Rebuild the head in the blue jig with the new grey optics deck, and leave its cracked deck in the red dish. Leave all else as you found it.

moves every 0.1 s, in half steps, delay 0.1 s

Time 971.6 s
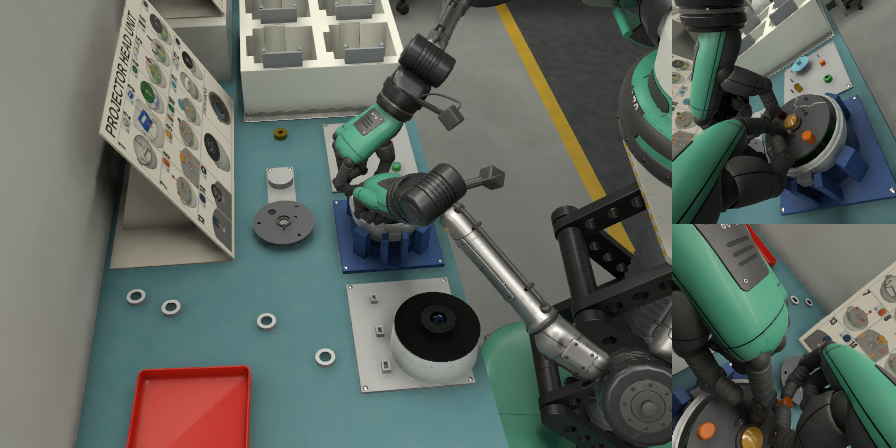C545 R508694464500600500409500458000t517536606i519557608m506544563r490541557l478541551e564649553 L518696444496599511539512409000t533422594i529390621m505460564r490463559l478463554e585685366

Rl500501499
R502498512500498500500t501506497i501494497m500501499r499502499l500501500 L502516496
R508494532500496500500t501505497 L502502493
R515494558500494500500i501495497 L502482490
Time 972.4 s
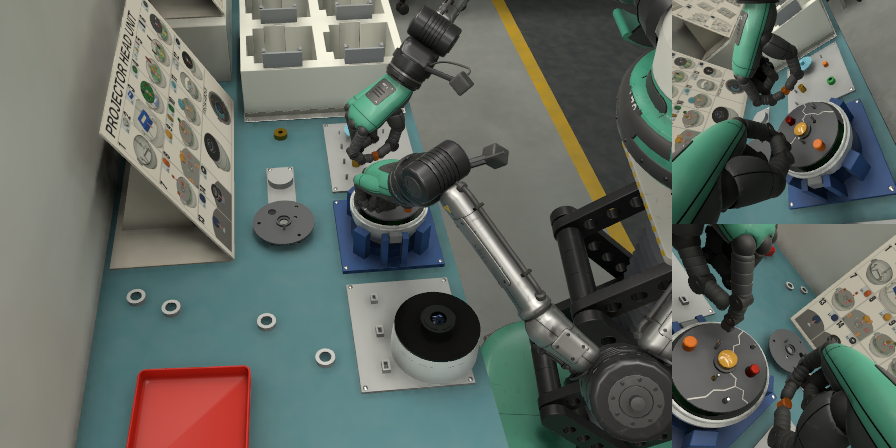C545 R516693487500600500413499451001t518535606i519557608m506545562r490543556l478542551e581646572 L519688443498600505545506411000t533422594i527407626m505460564r490463559l478463554e580682367

R536502606502488499500i501494496e594466563 L500492526496466498500i502483496
R531516597500490500500t500507497i501493496e587466548 L502496527499464498500
R526540585499492498500t501508496e578482534 L502498527499464498500
R520566559500494497500t501507497 L500500528499464498500i500499499
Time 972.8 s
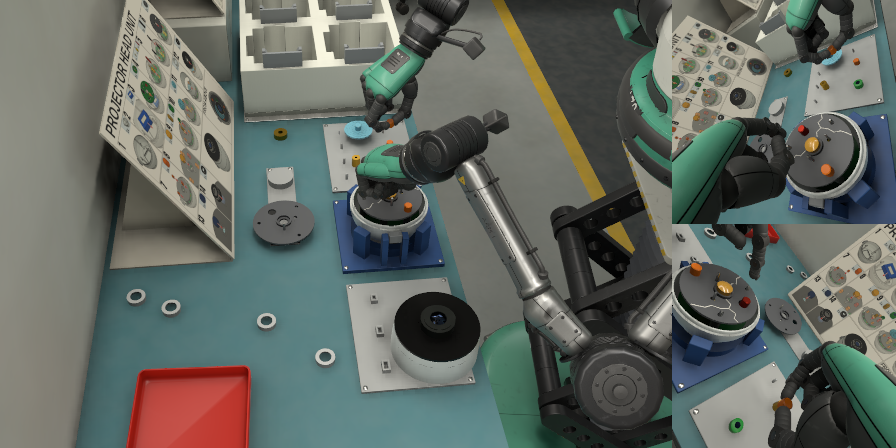C545 R523697508500600500417500444001t517535606i519556607m506545562r490543556l478542551e601640583 L519687449498600503568503426000t533422594i529391622m505460564r490463559l478463554e578684372

R509588526t501504498i501496498 L499500530499464498500
R502586506m500500501 L500500528499464498500
R499566498 L500500528499464498500
R499544498t501505498 L502500527498464501500
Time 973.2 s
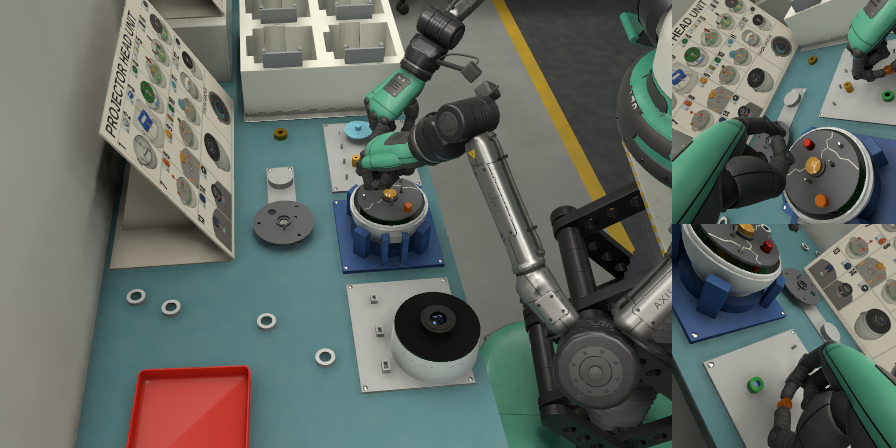C545 R524714511501600500418501443001t518535606i519557608m506545563r490543556l478542551e602645583 L519687455500600501585501448000t533422594i529390621m505460564r490463559l478463554e574685380

R502530499t500504499i500497499 L502498527498464501500
R503518500r500500501l501500501 L502498524499468498500
Rm500500501 L501500520499476498500
R501506502500500500500t501505498i501496499 L499500511499484498500
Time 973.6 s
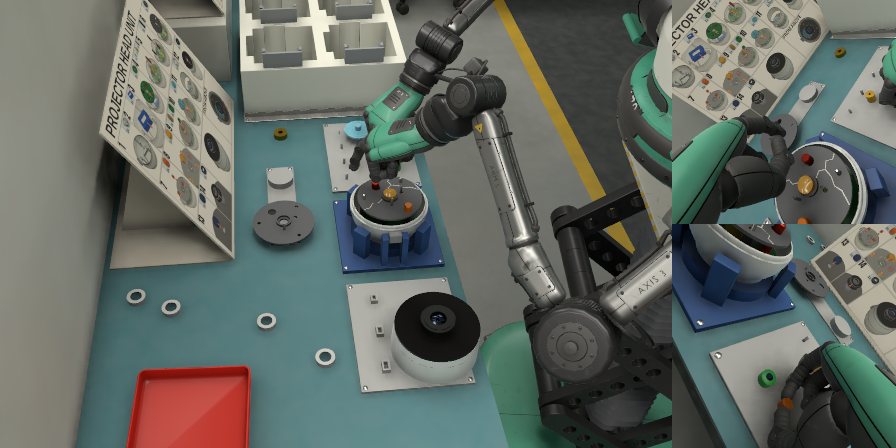C545 R524717511500600500418500443001t517534606i519557607m506545563r490543557l478542551e601646582 L519687460500600500595500470000t533422594i529390621m505460564r490463559l478463554e572686389

Rt501506497i501495498m501500500 L499500506
Rt501507497m500500499r500500499l500500499
Rt501508496i501494497
Rt501509496i501493497
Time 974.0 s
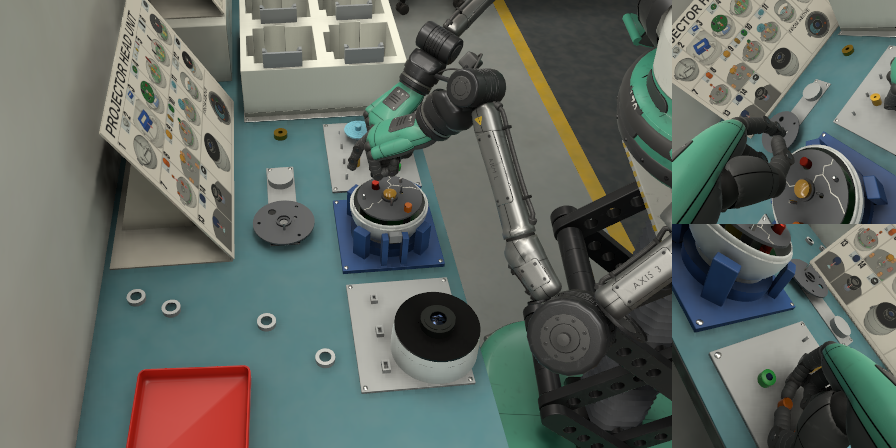C545 R524717511500600500418500443001t518535606i519556607m506545563r490543556l478542551e602646582 L519687461500600500596500472000t533422594i529390621m505460564r490463559l478463554e571686390

Rr500501499 Lt500501502
Lt499515515i496501501m500499502r500500501
Lt494544530i491502502m500499505l501499501
Lt489571529i491504503m501498507r500498505l501500501
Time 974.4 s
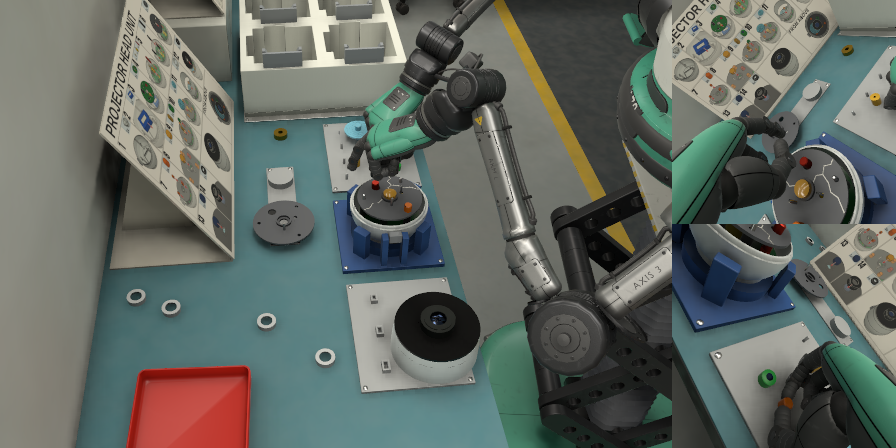C545 R524717511500600499418500443001t518535606i519556607m506545563r490543556l478542551e602646582 L519687461500600500596500472000t531437610i525391622m505459566r490463559l478463554e571686390

Lt487567516i492504502m501499506r500499504l501499504
Lt487549501i494503501m501498505
Lt492526495m500498504r500500502
hold
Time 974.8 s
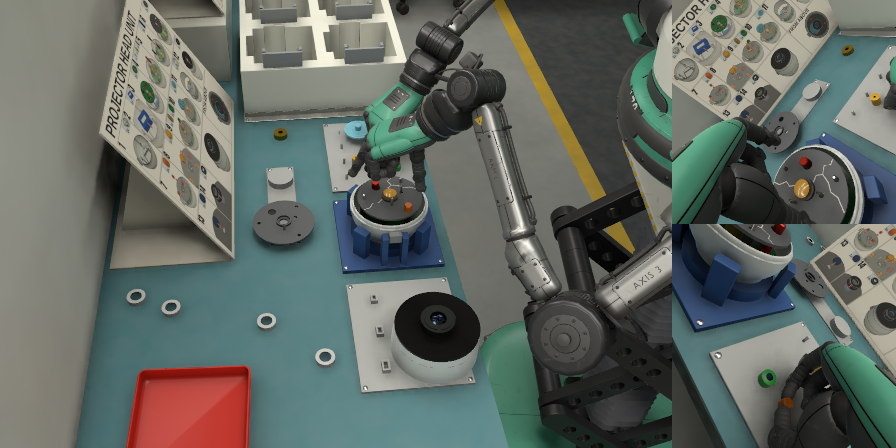C545 R524717511500600499418500443001t518535606i519556607m506545563r490543556l478542551e602646582 L519687461500600500596500472066t516507625i515394624m507457573r490462563l479462558e571686390

Lr500499501l500499501
Rt500504498i500496499 Lt499493501i500505502r500498502l500499501
Rt500499500i500499500 Lt500486501i500511502
Ri500501500 L498502501t500486499i500511501
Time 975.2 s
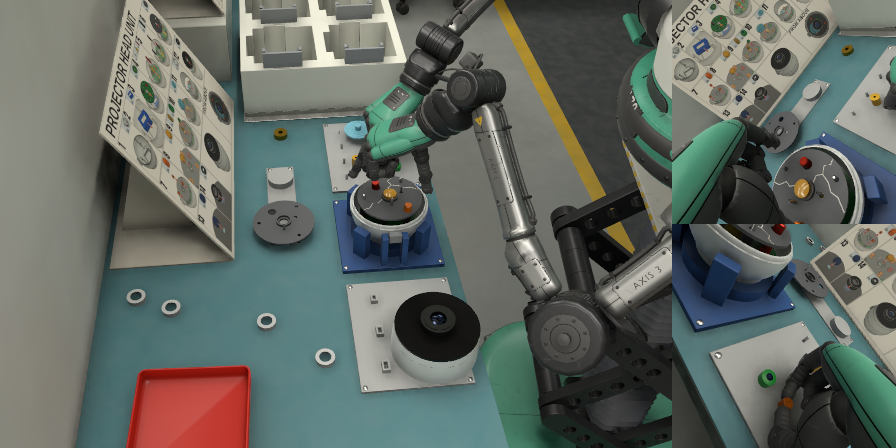C545 R524717511500600499418500443001t518534606i519556607m506545563r490543556l478542551e602646582 L519687461500600500596500472061t515504625i515400625m506456575r490460566l478461559e571686390

Rt500498500i500502500 L498504501t500489495i500512498
Rt500498500i500503500 Lt500490488i500510491
Rt500497500i499503500 L500502500t501489484i501512484
Rt500494502i499507501m500499504r500498504l500499503 L500502500t501491487i501511485
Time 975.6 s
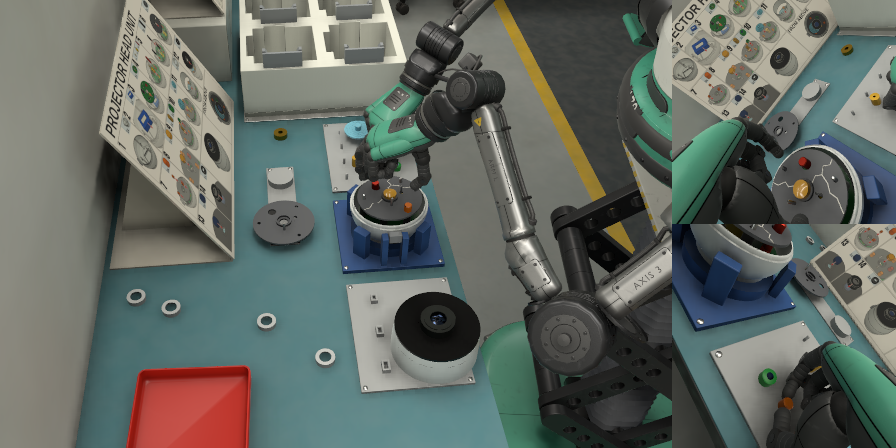C545 R524718511500600500418500443004t518533605i519558606m506545563r490543556l478542551e602646582 L519688461500600500596500472036t516488614i515417617m506456575r490460566l478461559e572686390

Rt500494502i499508502m500500506r500499503 L500502500t501489493i501510491
R500492500t500494502i499508503m500500506r500498507l501498506 L500502500t501490497i501511497
R500472500i499506502m500500506r500500504l500499504 L500504500t500496500i500502499
R497446500500498500500t500499501i499502501m500499506r500499506l501499505 Lt500498499i501503499m500500498r500500499l500500499
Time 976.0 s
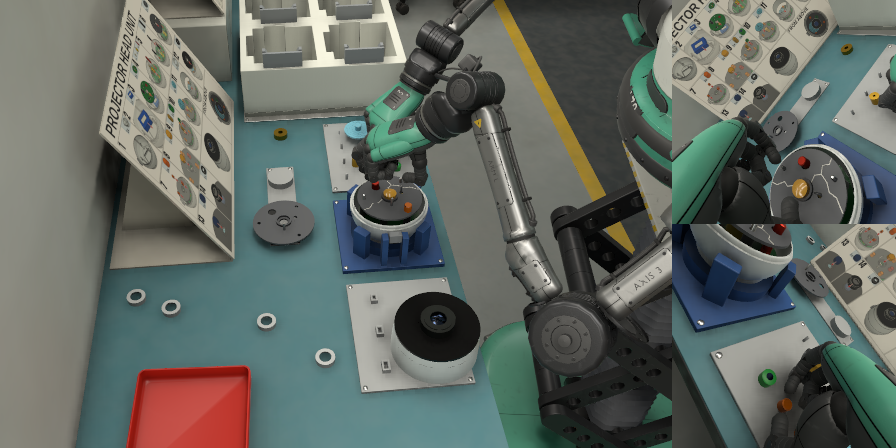C545 R524715511500600500418500443014t518526607i517567608m506545570r490541562l478540556e602645582 L519689461500600500596500472019t517477607i517429608m506456575r490460566l478461559e572687390

R495430497500494500500t500504499i500496499m500499504r500499503 L502502499i501504500m500500499r499500500l501500500
R493436495500486500500t500502500i500497500r500499503 Lm500501500
R496458495498476501500t500503499i501497499 L500502500t501497500i500503500m500500501r500500501l500500501
R495472497498468501500t500506498i501495498m500500498r500500498l500500498 Lt500498500i500502499r501500500
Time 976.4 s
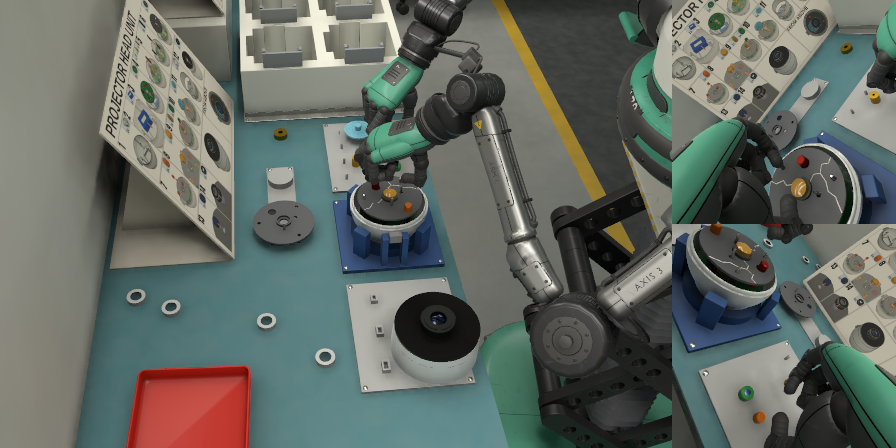C545 R523703510500600500425500434010t518529607i518565608m506543574r490540566l479539559e602642583 L519689461500600500596500472017t517476606i518432608m506457574r490460566l479461559e572687389

R493476495498466501500t500499499i500498499m500500501r500500501l500500501 L500502500t500494499i500505498m500500497r500500497l500500498
R492474494497466500500t500499500i500501500m500500501r500500501 L500502500t500500501i500500501m499500500r500501500l501500500
R492472494497466500500l500500501e479494494 L500502500t500498500i500502500m500500499r499500500l501500499
R492472494498466501500 L500502500t500501501i499497501m500500502r500500502l500500501
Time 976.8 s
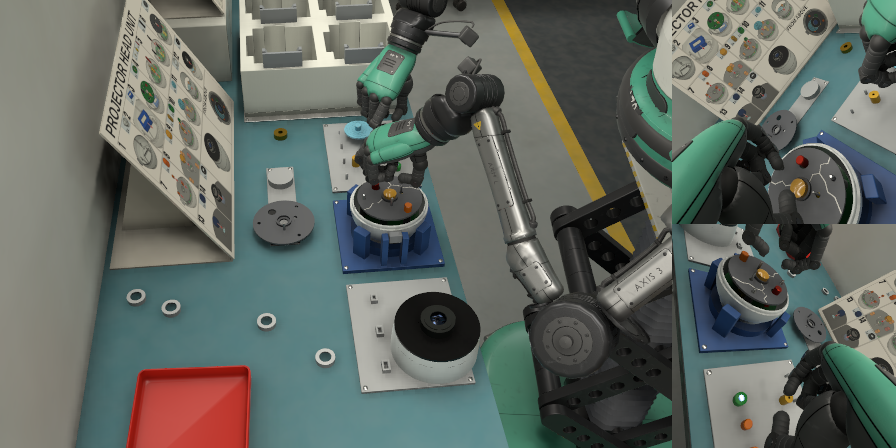C545 R521696509499600498447498415009t518529606i518564607m506543574r490540566l479539560e599641582 L519690461500600500596500472012t517473606i517435607m506457573r490460565l479461559e572687389

R492474494498466501500
R492472494498466501500 Li500498500
R491472492498466501500
R491472492497466500500
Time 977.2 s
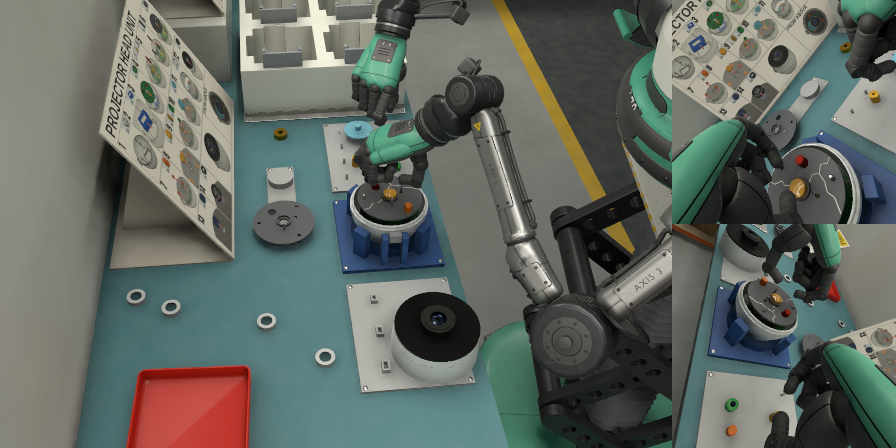C545 R519691507499600496468496405009t518529606i518564607m506543574r490540566l478539559e594642580 L519690461500600500596500472014t517473607i517432608m506457574r490460566l478461559e572687389

R492472494497468500500
R495476494498472501500
R496482495500478500500
R497488497500486500500 L502500499
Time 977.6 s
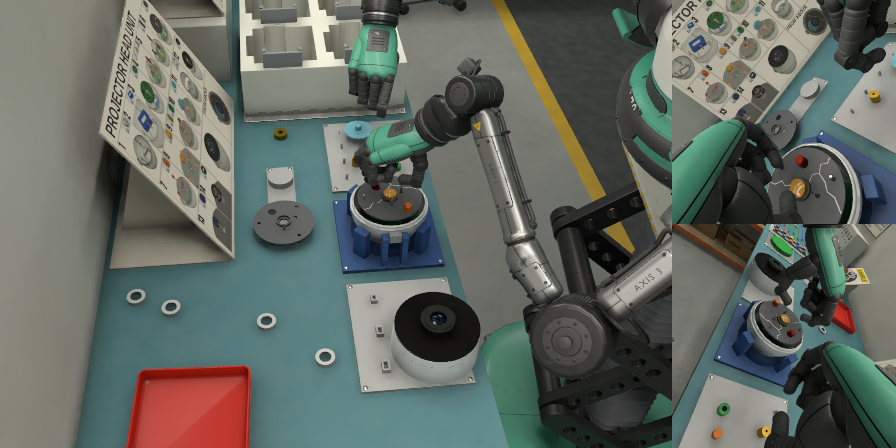C545 R518686506500600495489495401009t518529606i518564607m506543574r490540566l478539559e588642577 L519690461500600500596500472014t517473607i517432607m506457574r490460566l478461559e572687389

R499494498500494500500
hold
R500500500
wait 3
R503500500
hold
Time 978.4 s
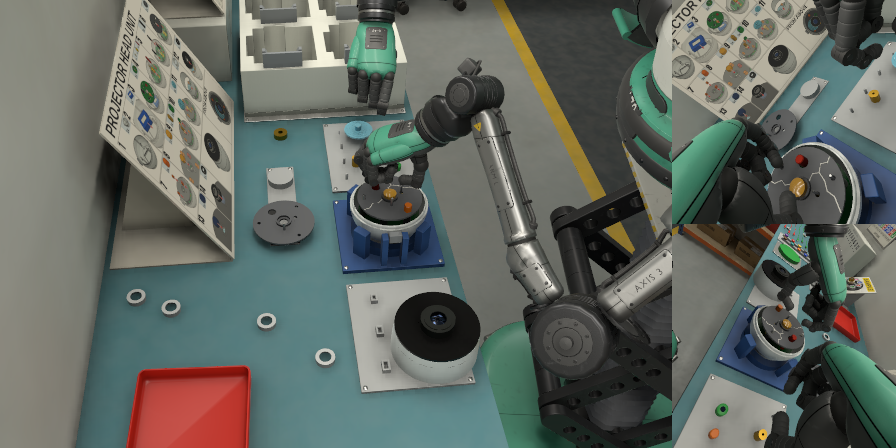C545 R518685506500600495491495401009t518529606i518564607m506543574r490540566l478539559e587642577 L519690461500600500596500472014t517473607i517432607m506457574r490460566l478461559e572687389

hold
hold
Rt504502501i499503503m500500501
Rt524514502i498518510m499499515r500499505l500500501
Rt542531495i501550507m498529545r499507532l500500516
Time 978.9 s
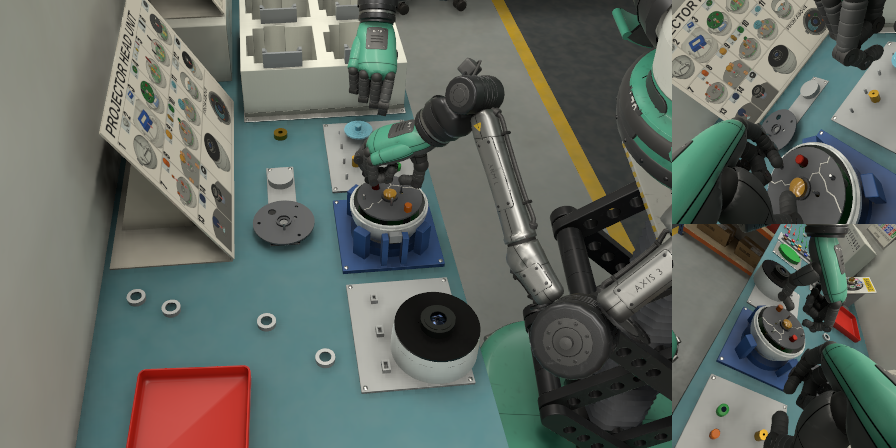C545 R518685506500600495491495401009t524532608i517570612m506543578r490540567l478539559e587642577 L519690461500600500596500472014t517473607i517432607m506457574r490460566l478461559e572687389

Rt543548482i503568491m497581544r494547553l493522541
Rt523555470i509556482m499602515r494592534l481564537
Rt499546471i509530482m500578487r494592502l479577512
R500498500t490528480i507511490l487558488
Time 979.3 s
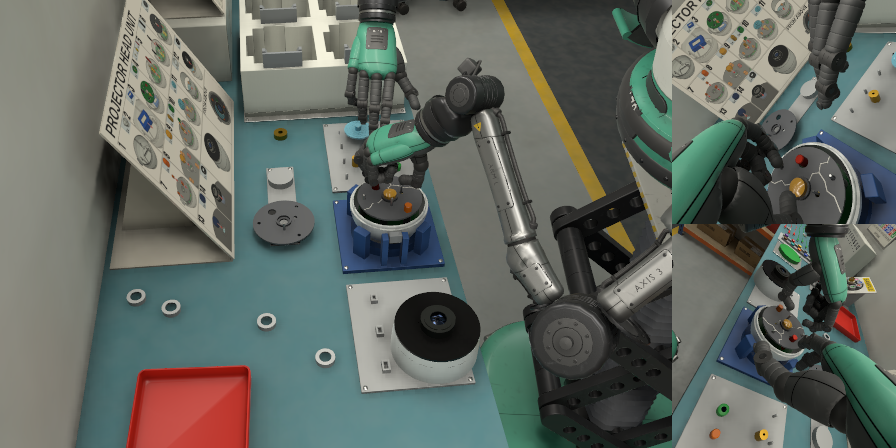C545 R518685506500600495491495401034t568591582i524640601m504640614r484621615l462595603e587642577 L519690461500600500596500472014t517473607i517432607m506457574r490460566l478461559e572687389

Rt495510490i503502497m501507494l497523487
Rt496498504i502492507m500475514r500494504
Rt493489514i502485513m500420512r503451518l503478513
Rt483482519i502474519m501397472r506407495l513435507
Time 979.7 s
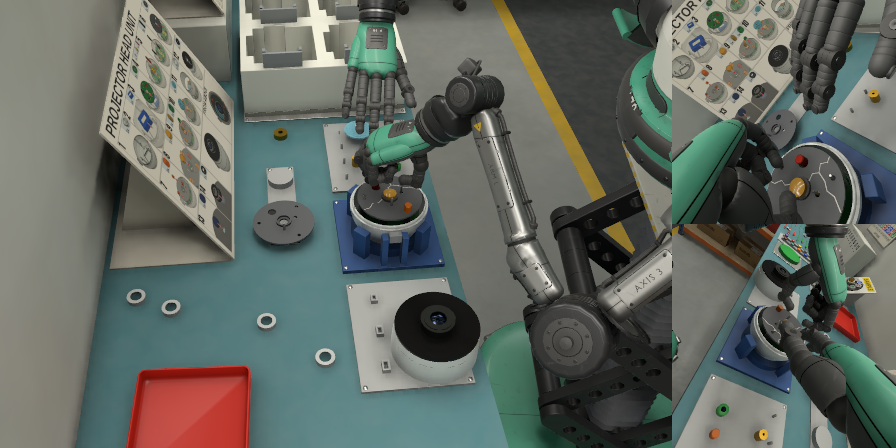C545 R518685506500600495491495401013t558598580i528635605m504616624r484624613l460613594e587642577 L519690461500600500596500472014t517473607i517432607m506457574r490460566l478461559e572687389

Rt476481515m501423445r506413454l518422475
Rt480489508m501470449r504449442l513446452
Rt490496501i500492504
Rt497498500i500494503m500500493r501500488l503499485
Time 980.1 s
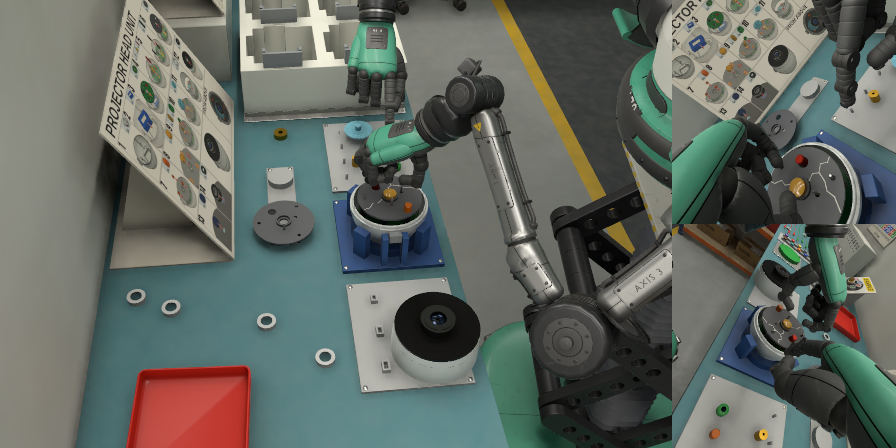C545 R518685506500600495491495401000t534581595i529614619m505539569r490536565l477537560e587642577 L519690461500600500596500472014t517473607i517432607m506457574r490460566l478461559e572687389

Rt499498499m500501494r500501494l501501495
L502506499
Rt500497501l500501497 L502520499
Rt500499501 L502528499
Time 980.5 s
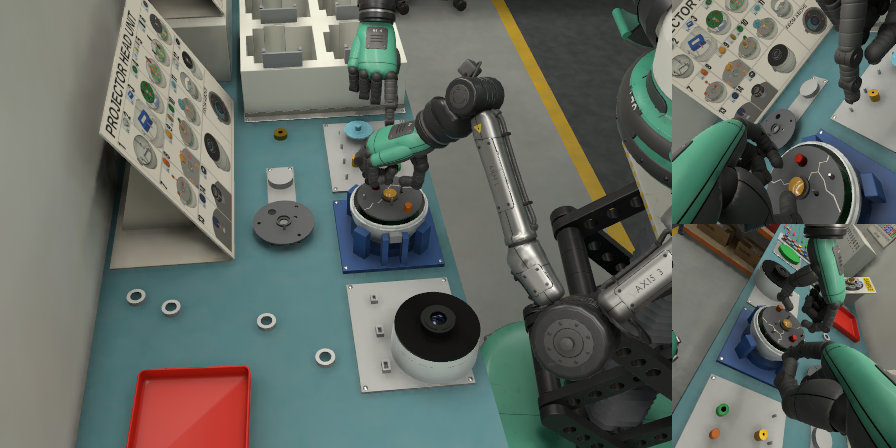C545 R518685506500600495491495401000t533579594i529610622m505540564r490537559l478538555e587642577 L519692461500600500596500472014t517473607i517432607m506457574r490460566l478461559e573688389

L502528499
L502520499
L502510499
hold
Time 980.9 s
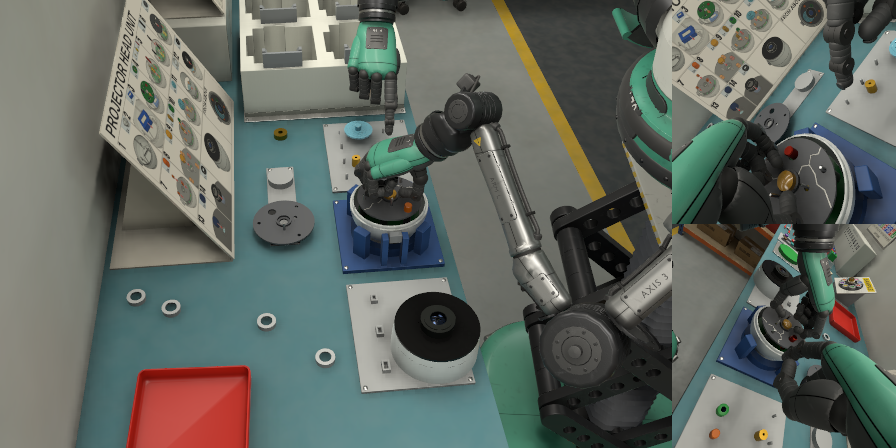C545 R518685506500600495491495401000t533578595i529610622m505540564r490537559l478538554e587642577 L520697460500600500596500472014t517473607i517432607m506457574r490460566l478461559e576689387

hold
Lt501497500i500502500
Lt500495500i500505500
L500500500
Lt500497500i500505500
Li501505500
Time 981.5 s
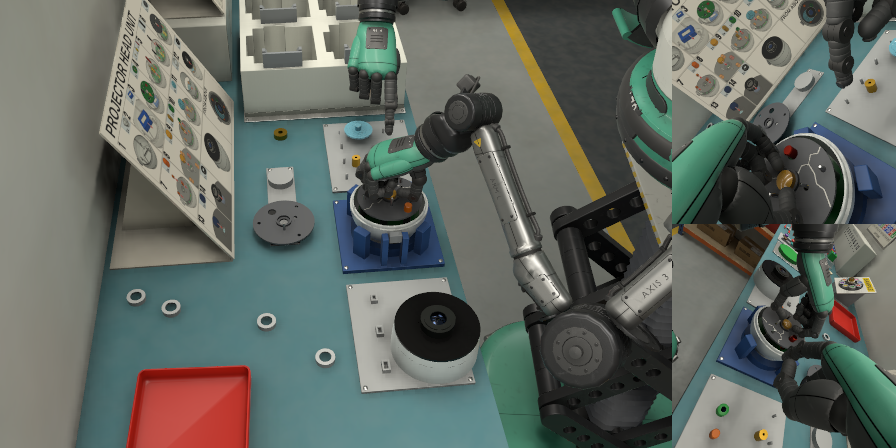C545 R518685506500600495491495401000t533578595i529610622m505540564r490537559l478538554e587642577 L520697460500600500596500472007t517469607i518437608m506457574r490460566l478461559e576689387

Li501505500
Lt500502499i500501499
Lt500499498i500503498m500500498r500500498l501500498
Lm500500497r500500497
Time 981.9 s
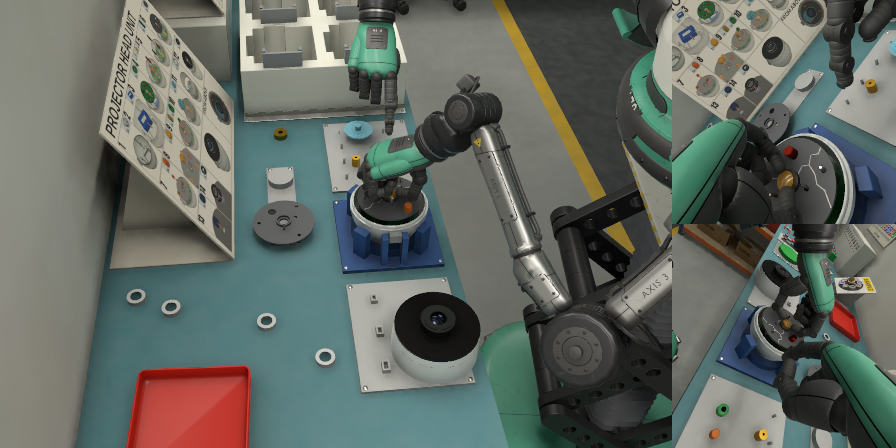C545 R518685506500600495491495401000t533578595i529610622m505540564r490537559l478538554e587642577 L519696461500600500596500472007t517469606i518439608m506457574r490460566l478461559e576689387

Lt501497499i501504499m500500497r500500497l501500497
Lt501496499i501505498m500500497r500500497
Li501506498m500500497r500500497l500500498
Lt501495498m500500497r500500497l500500498
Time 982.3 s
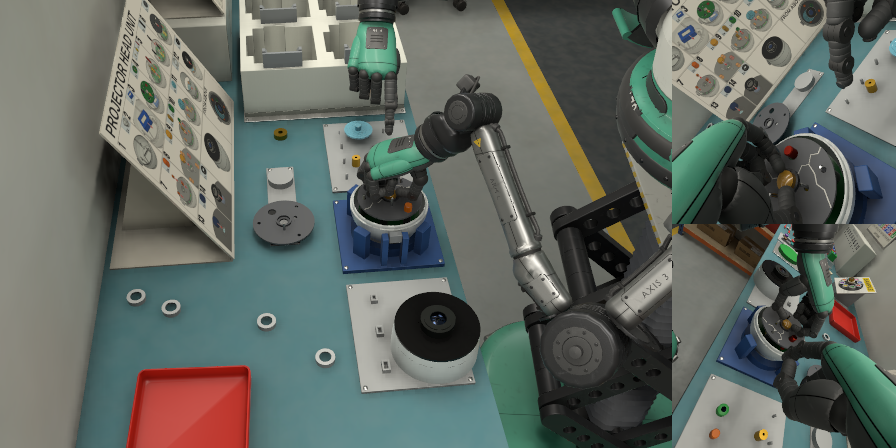C545 R518685506500600495491495401000t533578595i529610622m505540564r490537559l478538554e587642577 L520696460500600500596500472006t517469606i518439608m506457570r490460562l479461556e576689387

L500498500i501507497m500500497r500500497l501499498
L500486500
L496472501t500495498m500500497r500499497l500499498
L472468500
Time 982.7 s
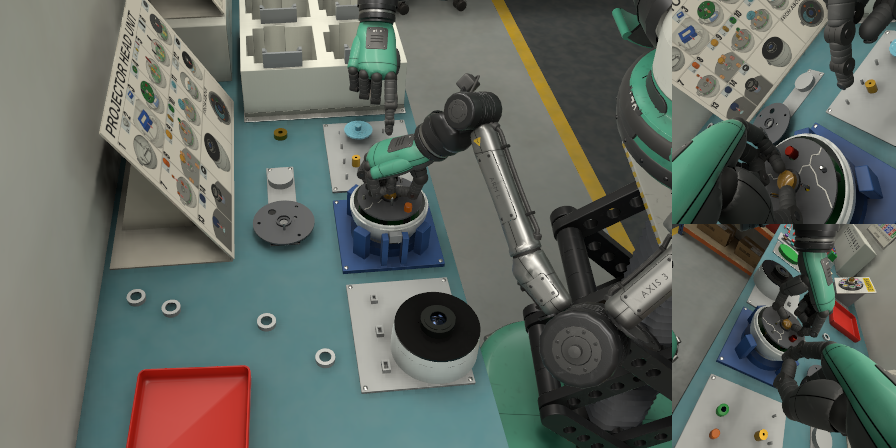C545 R518685506500600495491495401000t533578595i529610622m505540564r490537559l478538554e587642577 L519694460500600500596500472006t518469607i518439608m506457567r490460560l479460554e574688388

L442474499i501506497m500500497l500500498
L415486501
L399502503t500495497m500499498r500499499l500499499
L396520506500500503500
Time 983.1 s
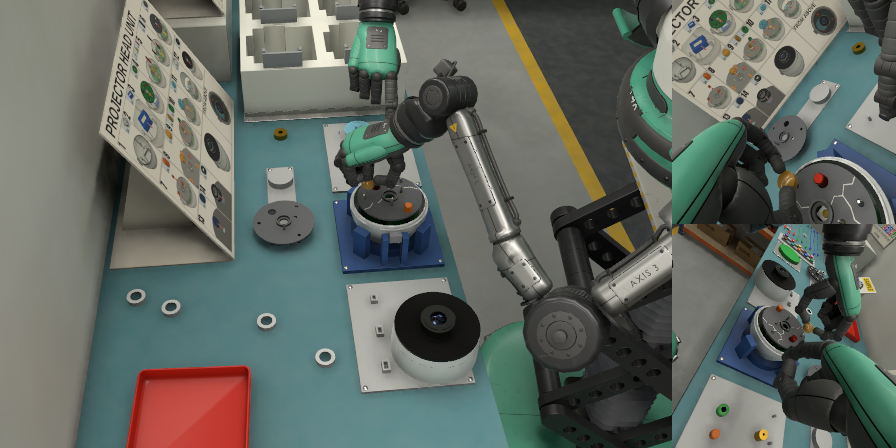C545 R518685506500600495491495401000t533578595i529610622m505540564r490537559l478538554e587642577 L505690461501600500596499472006t518469607i518439608m506457564r490459557l479460552e567683393

L401536509500500503500
L411552512m500499500r499499499l500499499e471468511
L421560514e473470512
L442556509
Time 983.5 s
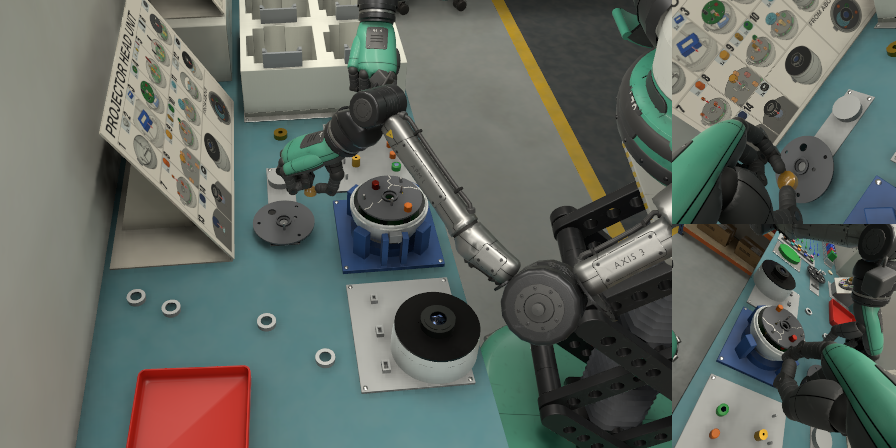C545 R518685506500600495491495401000t533578595i529610622m505540564r490537559l478538554e587642577 L484699463501600500596499472006t518469607i518439608m506455563r490458556l478458551e560676397

L468550506
L488528502
L497510500500500503500
hold
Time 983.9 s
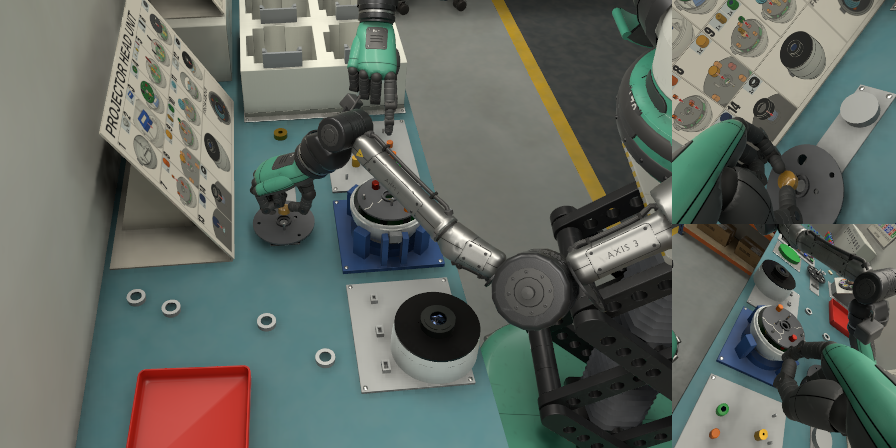C545 R518685506500600495491495401000t533578595i529610622m505540564r490537559l478538554e587642577 L478708464501600500596499472007t518469607i518439608m506455563r490458556l478458551e560677399

hold
L501512502
L501522502
L500522500
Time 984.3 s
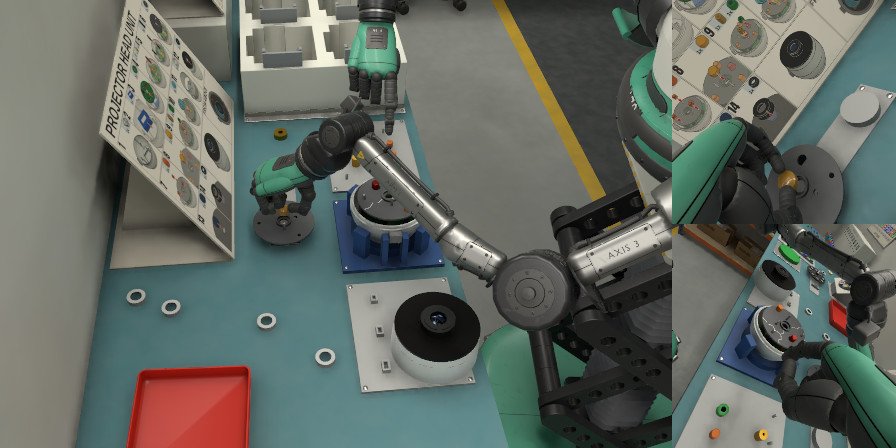C545 R518685506500600495491495401000t533578595i529610622m505540564r490537559l478538554e587642577 L478710464500600500596500472007t518469607i518439608m506455563r490458556l478458551e561678399

L500516500
L501512502
L501510502
hold
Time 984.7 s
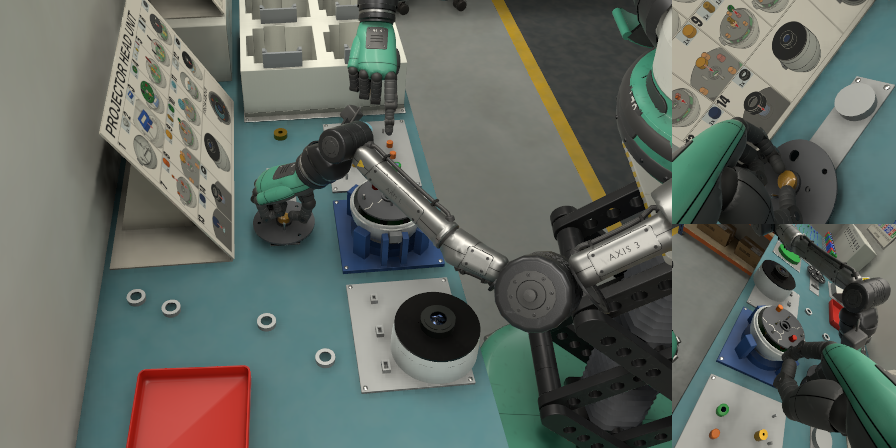C545 R518685506500600495491495401000t533578595i529610622m505540564r490537559l478538554e587642577 L478713464500600500596500472007t518469607i518439608m506455563r490458556l478458551e562678400

hold
Lt500496498i501505498r500499500
Lt500499499i500502499
Lt500501500i500499500r500501500
Lt500502500r500501500
Lt500503500i500498500
Lt500503500i500497500
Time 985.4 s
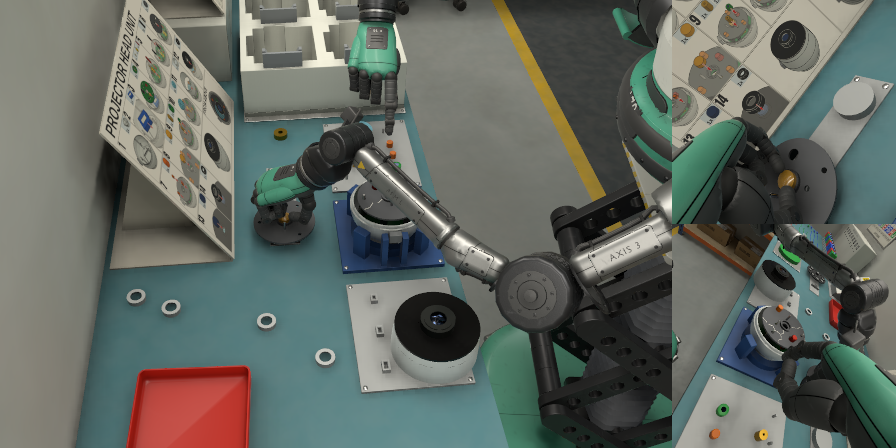C545 R518685506500600495491495401000t533578595i529610622m505540564r490537559l478538554e587642577 L478713464500600500596500472008t518470606i518438608m506455563r490458556l478458551e562678400

Lt500503500i500496500
Li499496500m500501505r500501502l500502504
L500496500m500500506r500501506l500501503
L500480500m500500506r500501505l501502506
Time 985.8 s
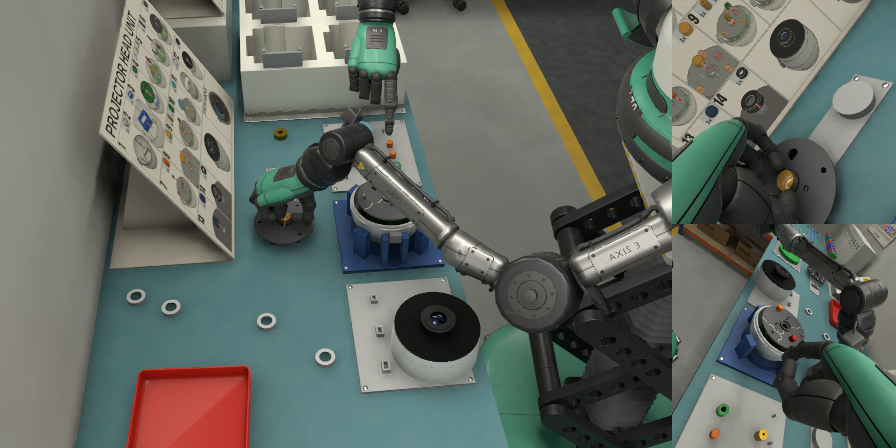C545 R518685506500600495491495401000t533578595i529610622m505540564r490537559l478538554e587642577 L478714464500600500596500473013t518473606i517434608m506456566r490459557l478459553e562678400

L500458500m500500506l501500503
L502432499m500501505r500500502l500500503
L506414498r500500502l500500502
L529414491500494500500r500500502e485478482
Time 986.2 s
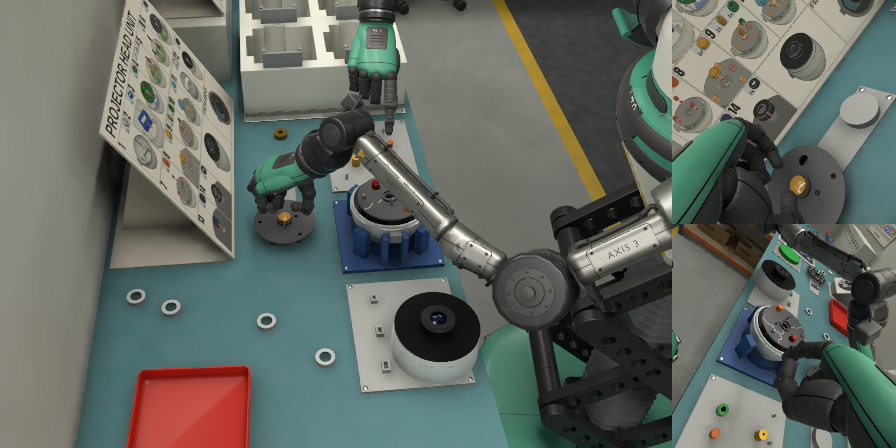C545 R518685506500600495491495401000t533578595i529610622m505540564r490537559l478538554e587642577 L478702464500600500596500472014t518473606i517433608m506456573r490460562l478460557e559675399

R502500496 L558430485500488500500m500500501r500500502e497490469
R505500475 L584460479502482499500r500500502l501500501e512506459
R510500450 L603488477500478497500r500500502e524522457
R515500425 L609500475500476497500e530530464
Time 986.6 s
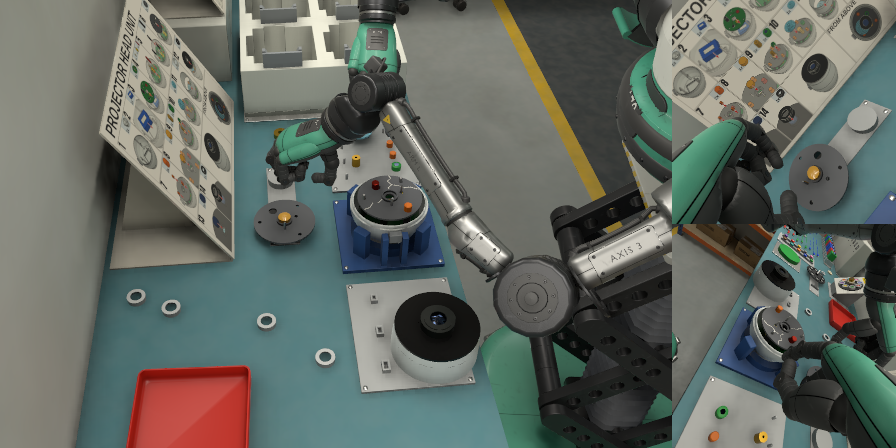C545 R519685501500600495491495401000t533578595i529610622m505540563r490537559l478538554e586643575 L495690460499600500599501485014t518473606i517433608m506456574r490460565l479460559e561676391

R519502407 L609502475500476497500r500500501l500501501
R519510404e460504471 L607502476500476497500
R516520416e464506470 L603502477500476497500
R510534450e481512480 L584504482499482498500
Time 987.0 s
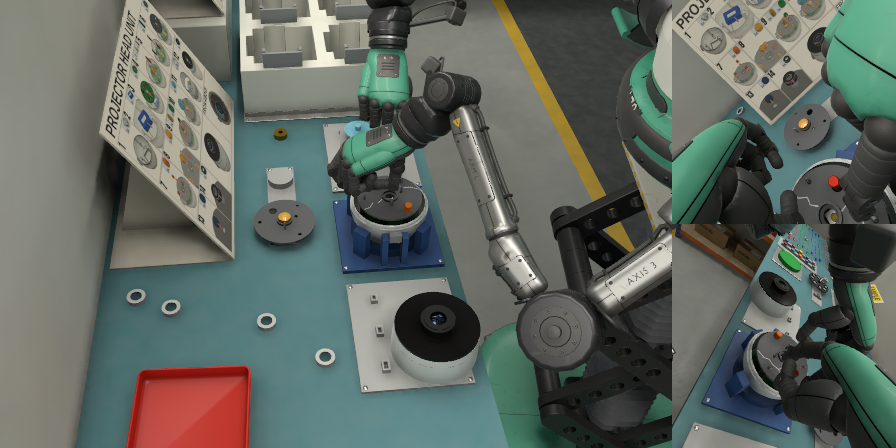C545 R522687483500600495491495400000t533578595i529610622m505540563r490537559l478538554e577644569 L515690456499600501600501501014t518473606i517433608m506456574r490460566l479461560e569683385

R504544483 L559508487499488498500
R500542497 L532508494
R499530496
R499526493
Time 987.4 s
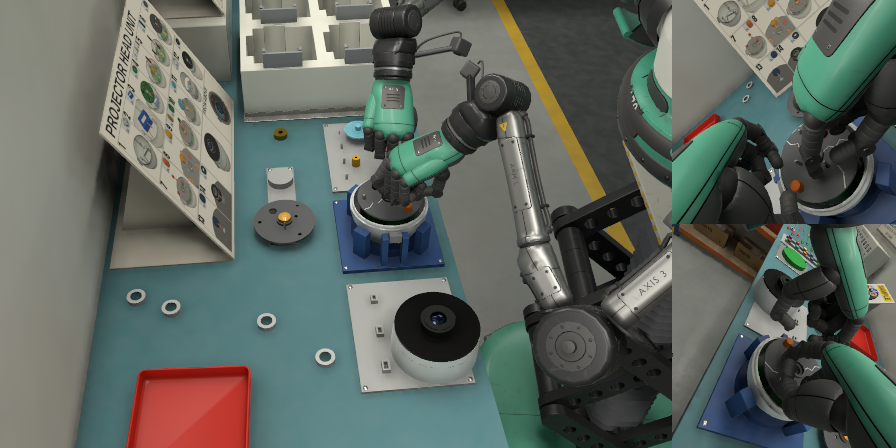C545 R523695478500600495491495401000t533578595i529610621m505540563r490537559l478538554e577647568 L526691453499600500600501508014t518473606i517433608m506456574r490460566l479461560e572685384

R501530492i499500500
R502530493 L499502498
hold
R501528494
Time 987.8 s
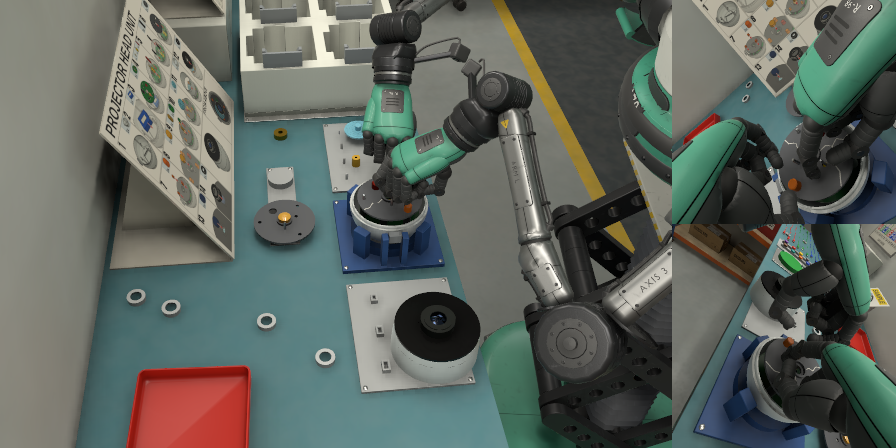C545 R523696478499599490491490401000t533578595i530609621m505540563r490537559l478538554e578649568 L527691454500600500600501508014t518473606i517433608m506456574r490460566l479461560e572685384

Ri498502500
hold
hold
Ri497503499 L495500497
